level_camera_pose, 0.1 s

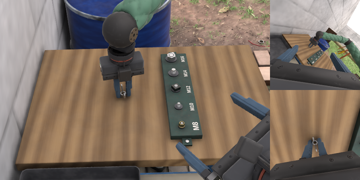R -44 710 768, 0 100 0, 97 0 23, 19. L 116 440 396, -48 23 85, 75 -40 53, 110. Camera 1575, -1 68 74, 100 1 0
R489678442500600500597500523019 L529610349452523585575460553110

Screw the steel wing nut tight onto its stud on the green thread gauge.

R489673442500600500597500525000 L529610349452522585575461553110
